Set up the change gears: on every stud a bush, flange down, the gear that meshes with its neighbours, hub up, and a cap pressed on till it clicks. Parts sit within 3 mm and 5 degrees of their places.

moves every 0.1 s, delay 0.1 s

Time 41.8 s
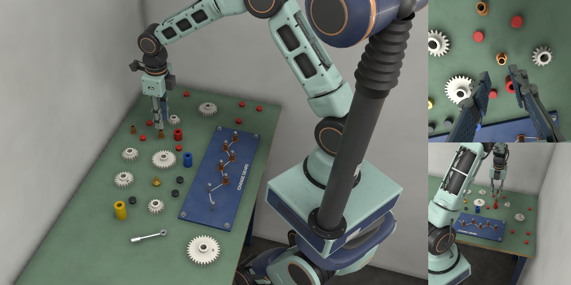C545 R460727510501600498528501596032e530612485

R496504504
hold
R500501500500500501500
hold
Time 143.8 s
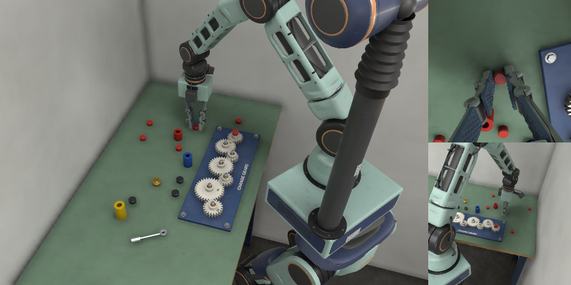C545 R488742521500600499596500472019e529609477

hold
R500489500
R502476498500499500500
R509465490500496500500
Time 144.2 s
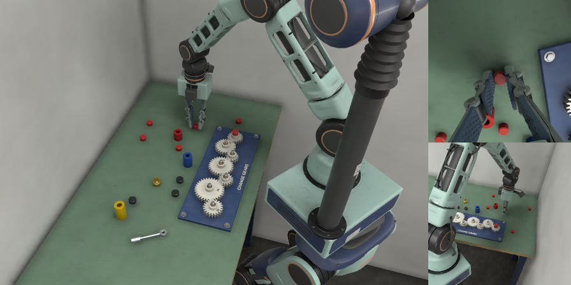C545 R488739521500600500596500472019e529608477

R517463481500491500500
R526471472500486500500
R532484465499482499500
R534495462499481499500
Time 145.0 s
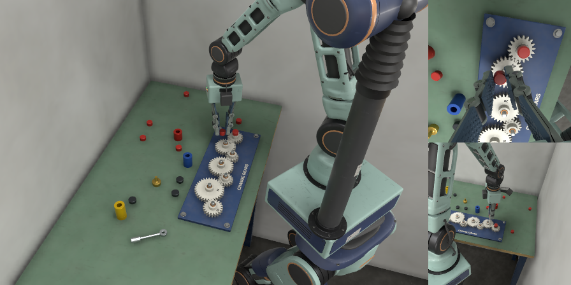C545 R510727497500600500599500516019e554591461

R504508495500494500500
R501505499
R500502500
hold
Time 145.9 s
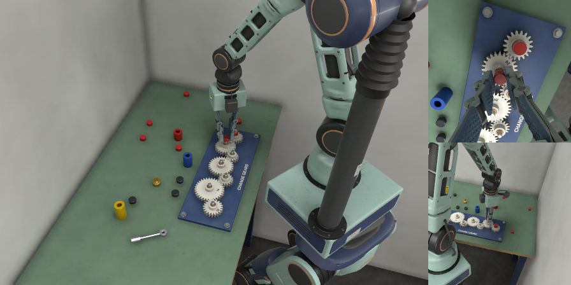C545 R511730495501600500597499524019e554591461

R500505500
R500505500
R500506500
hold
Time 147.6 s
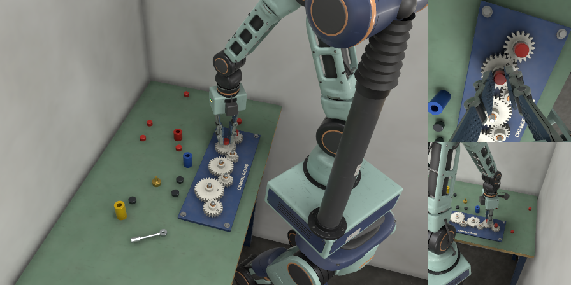C545 R511733495500600500597500524019e552592462

hold
hold
R500499500
R500492500
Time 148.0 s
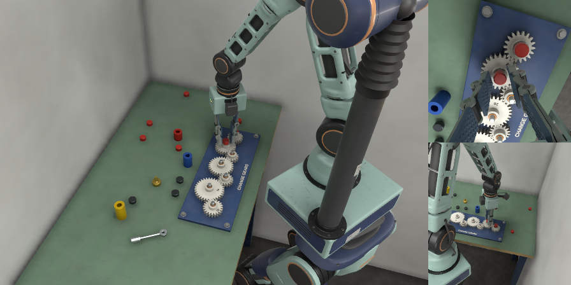C545 R511733495500600500597500524028e552592462

R500485500500500500472
R501489499
R500497498
hold
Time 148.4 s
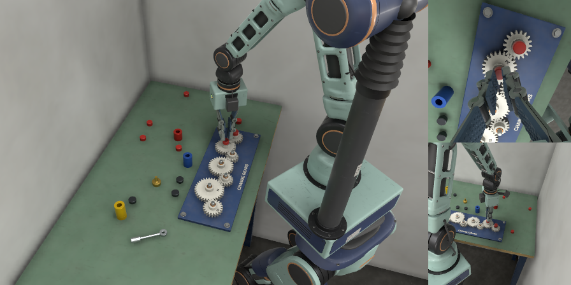C545 R512728495500600500597500524004e555590460

hold
hold
R500502500
R500504500
R500506500
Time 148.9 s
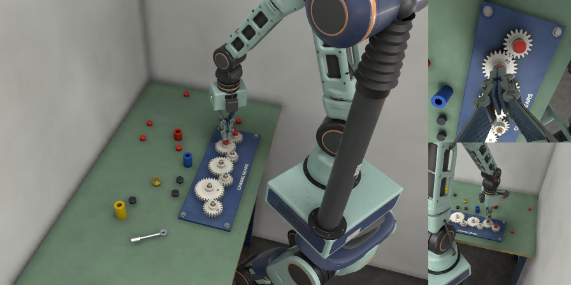C545 R512729495500600500597500524000e555591460

R500506500
R500505500
R500506500
R500508500
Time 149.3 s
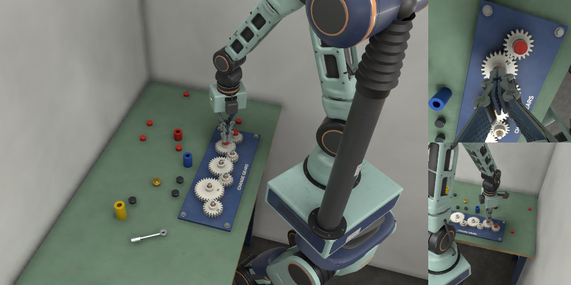C545 R512731495500600500597500524000e553591461

R501510500
R501513500
R500514500
R499501501
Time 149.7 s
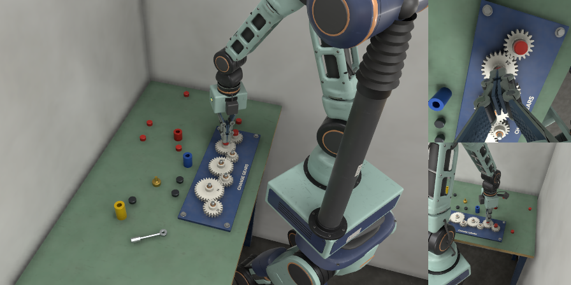C545 R512731495500600500597500524000e553591462

hold
hold
hold
hold
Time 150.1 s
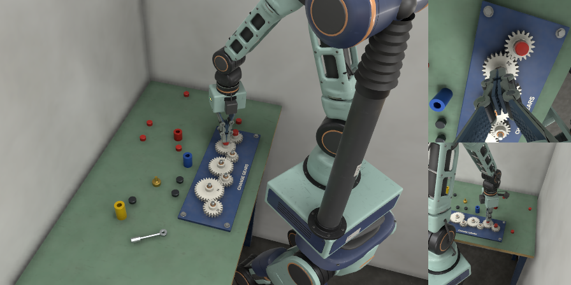C545 R511731495500600500597500524000e553591461

hold
R502500499500500500526
R502494502
R503487507500499499500
R506486522500494500500
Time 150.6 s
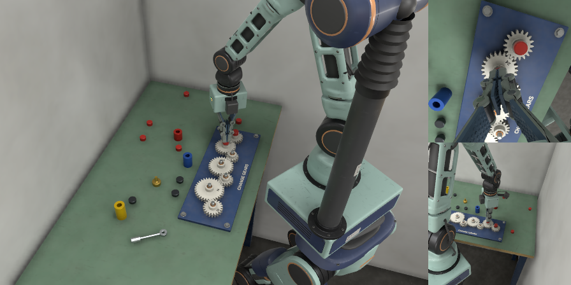C545 R512730495500600500597500524004e554591461

R511491535499490500500
R514496543499486500500
R515499546500482500500
R515500545501481500500
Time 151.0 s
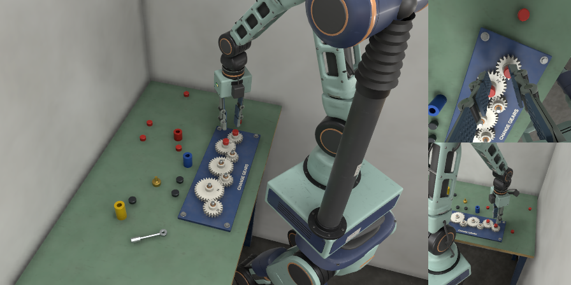C545 R516726511500600499591501540032e556592467

R514502543501481500500
R511504533501483499500
R508505522500485499500
R504505512501490500500
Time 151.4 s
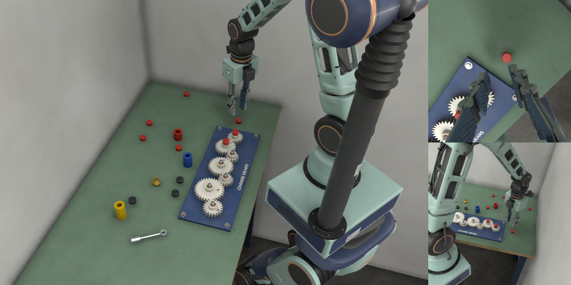C545 R522727527500600499577500563032e555595476

R502505506501495500500
hold
hold
R500500500
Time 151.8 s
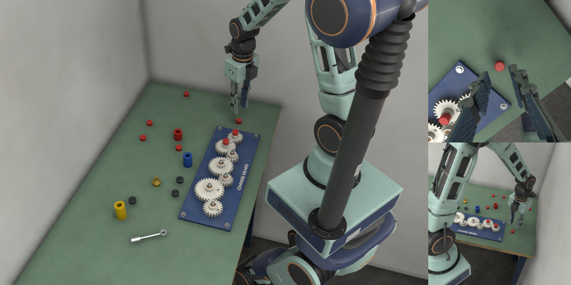C545 R523728530500600499572500569032e555596478

hold
R500502500
R500508500
R499517500500500501500
R499526500
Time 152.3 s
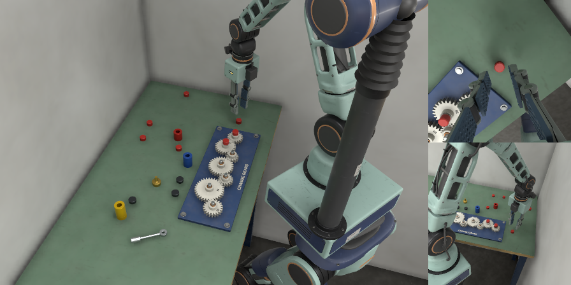C545 R523731530500600500573500569032e553597480

R500529500
R500523500
R500514500
R500506500
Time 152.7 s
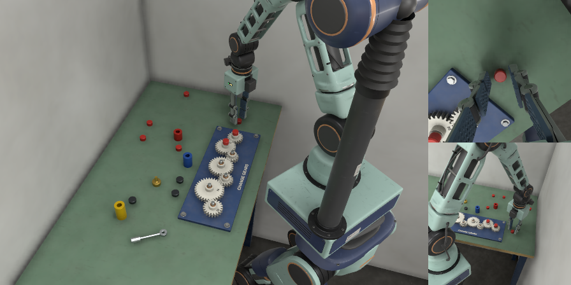C545 R523742530500600499573501569032e550601485

hold
hold
R500500500500500500468
hold
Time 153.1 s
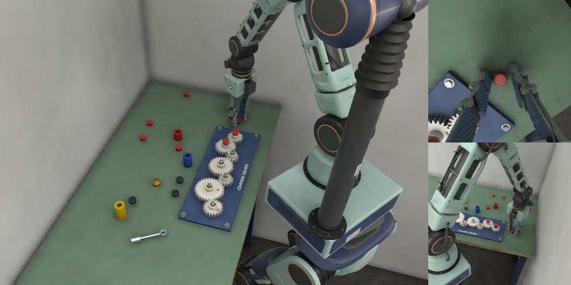C545 R523742530500600499573501569032e549601486

hold
hold
hold
hold
R500489500
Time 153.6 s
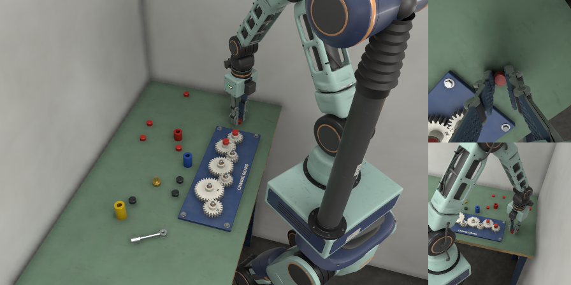C545 R523743530500600499573501569019e549601486

R500477497
R498467487500497500500
R496464474500494500500
R494472462500491499500
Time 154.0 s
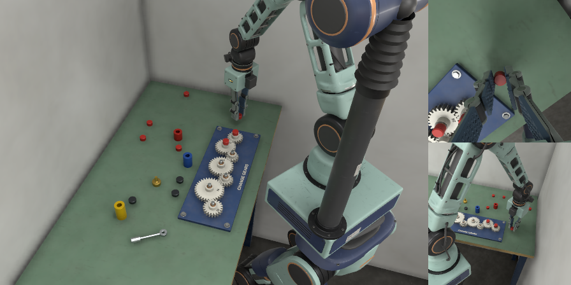C545 R522734528499600500571501570019e553597479

R493483453500489499500
R492493449499488500500
R492497448499487500500
R492500448499487500500
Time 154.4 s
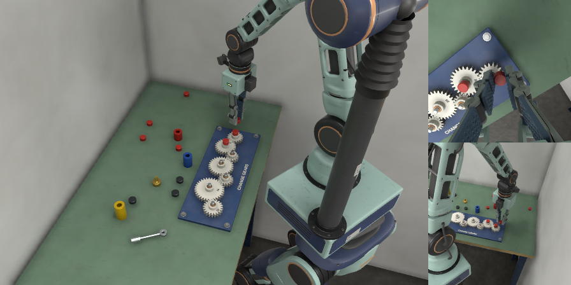C545 R519725506500600501558500582019e561589462

R493503451499487500500
R494506461499488500500
R496509473499490500500
R497509486499493500500
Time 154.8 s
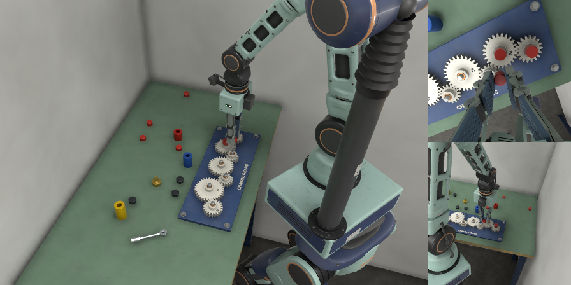C545 R516727487500600501541499591019e562588457

R499508495
R500504499499499500500
R500501500
hold
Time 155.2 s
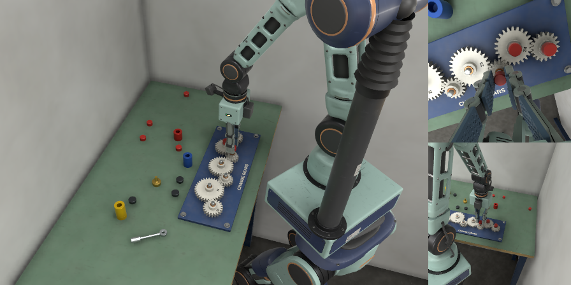C545 R516729484500600499537500593019e561589458

hold
R499502500
R499504500
R499507500
R500509500
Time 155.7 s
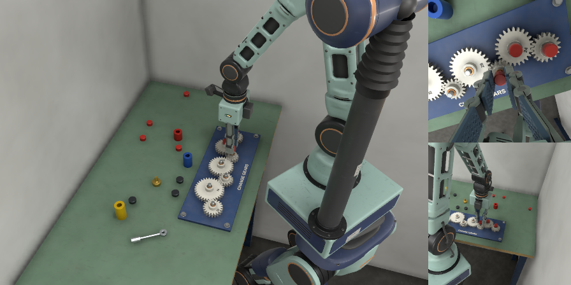C545 R516730484500600500537500593019e560589458

R500508500
R500506500
R500505500
R500506500
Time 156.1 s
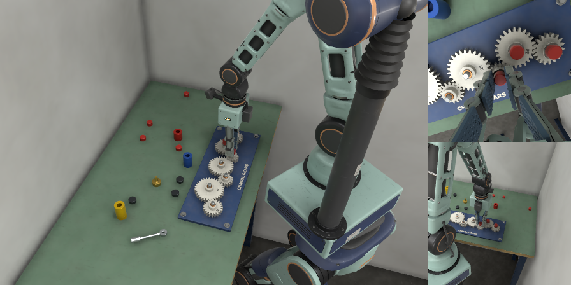C545 R516733484500600500537500593019e557590460

hold
R500506500
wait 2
R500503500
R500501500
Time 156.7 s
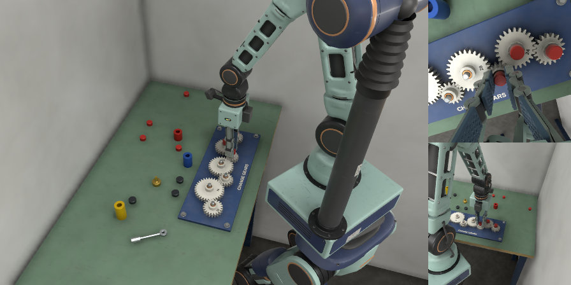C545 R516733484500600500537500593019e557590460

R500500500
R500500500500500500510
R500500500500500500509
hold
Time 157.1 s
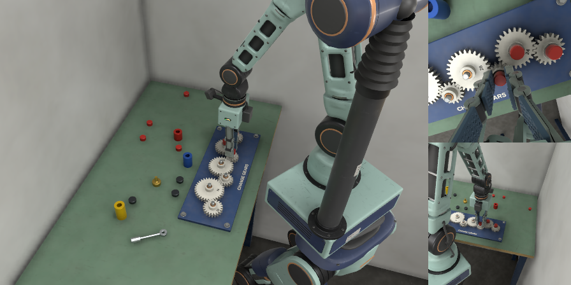C545 R516733484500600499537500593019e557590460

hold
R500499500
R500491500
R500484500500500500472
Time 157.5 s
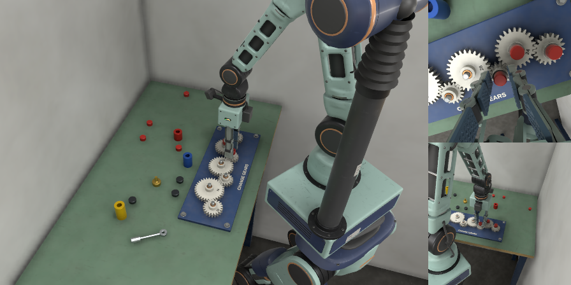C545 R516733484500600499537500593028e559589459

R502488499
R503497499
R502501499500500500500
hold
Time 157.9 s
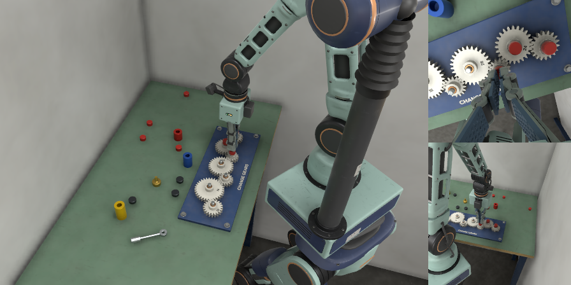C545 R516729484500600500537500593000e561588457

hold
hold
R500501500
R500504500
R500506500
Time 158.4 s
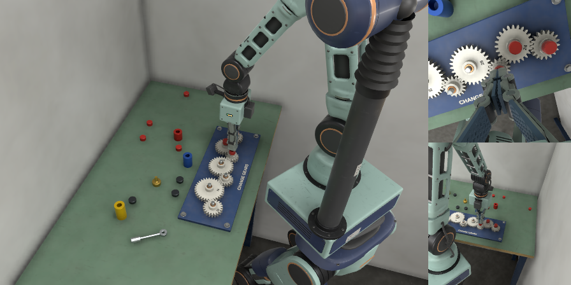C545 R516730484500600500537500593000e561588458

R500506500
R500505500
R500506500
R500509500
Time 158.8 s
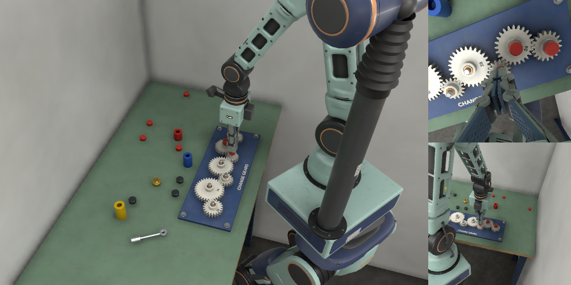C545 R516731484500600500537500593000e560589458

R500511500
R500512500
R500513500
R499501501
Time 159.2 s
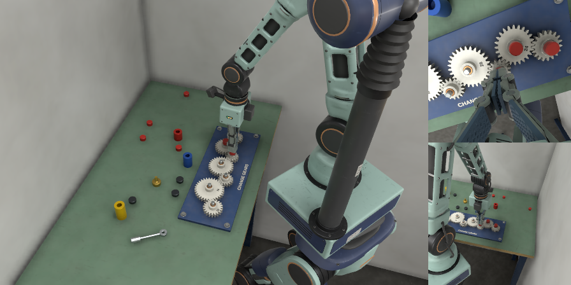C545 R516731484500600500537500593000e559589459

hold
hold
R501501499
hold
hold
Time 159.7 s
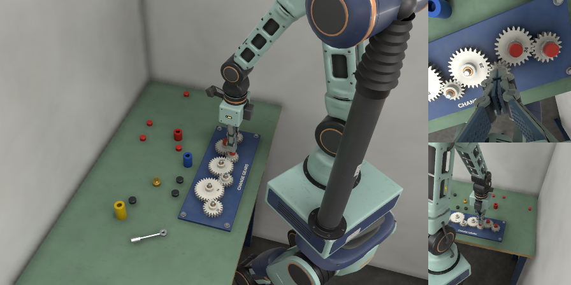C545 R516731484500600500537500593000e560589458

R501491500500500500526
R499481503
R493478514500502501500
R487483527501506501500
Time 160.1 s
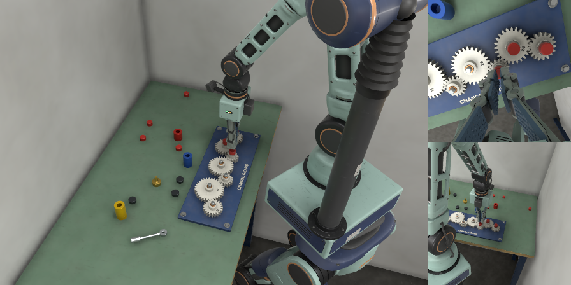C545 R515725486499600500538500592018e564588456

R482490539501510502500
R480496544502513503500
R479500546502515504500
R478500547503516504500
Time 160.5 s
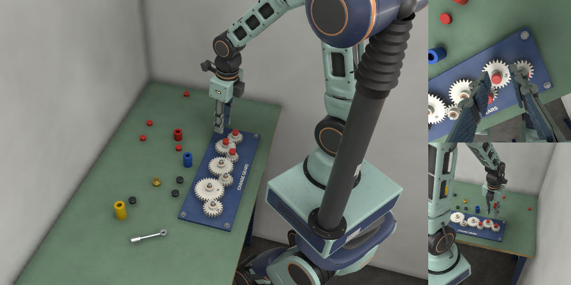C545 R508722502496600502552500585032e560589461

R478500546504516504500
R478500546504516504500
R478500546504516504500
R478501547504516504500
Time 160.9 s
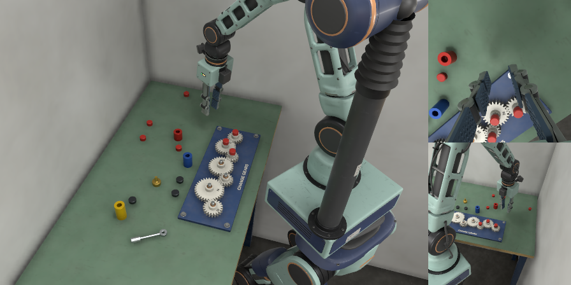C545 R498722522492599508571500570032e552594470

R477501545504516503500
R477500545505516503500
R477500545505516503500
R478500545505516503500
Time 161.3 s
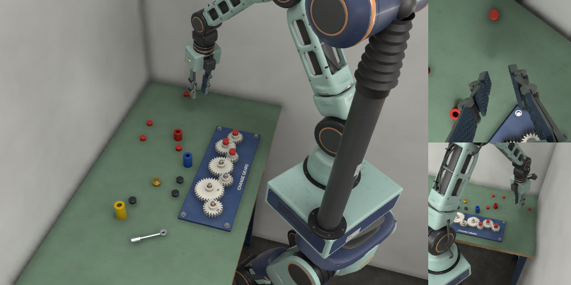C545 R488722543491598515586500551032e543600478

R478503545505516502500
R479506542505515502500
R484510532505512502500
R490513519504509501500
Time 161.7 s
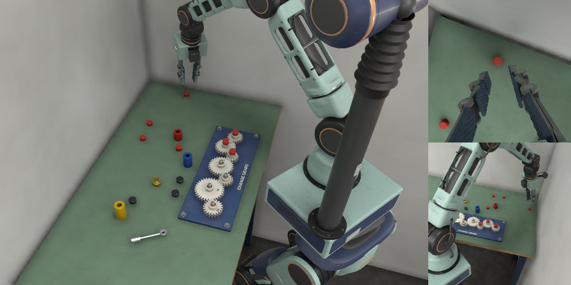C545 R479724561493597523596500530032e532610485

R495512509502505501500
R498509503
R500505501
R500502499501500500500
